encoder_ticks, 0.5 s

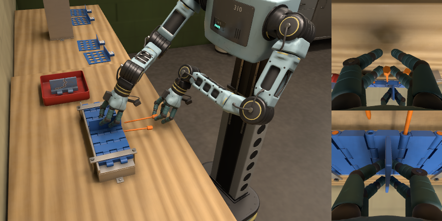R joints 35 10 -45 81 8 -84 -36, 583 -98 90, 46 -10 -88, 23 97 0, 0, tips 19 -7 130, 19 10 131, -19 9 130, -19 -8 130. L joints 29 12 -82 104 1 -83 -20, 363 -67 44, 50 -14 -85, 26 97 -1, 14, tips 19 15 131, 19 -15 131, -19 -13 129, -19 13 129. Torso joints 839. Base. Camera 951 761 836, -48 -64 -60, -82 57 5
2446,2166,1540,2974,2141,1097,1641,0,19,-7,130,19,10,131,-19,9,130,-19,-8,130,2374,2188,1114,3232,2057,1098,1817,14,19,15,131,19,-15,131,-19,-13,129,-19,13,129,839,0,0,2048

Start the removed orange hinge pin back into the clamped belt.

2447,2165,1540,2972,2141,1098,1641,0,19,-9,130,19,12,131,-19,11,131,-19,-10,130,2389,2175,1127,3203,2076,1115,1799,14,19,15,131,19,-15,131,-19,-2,124,-19,2,124,839,0,0,2048
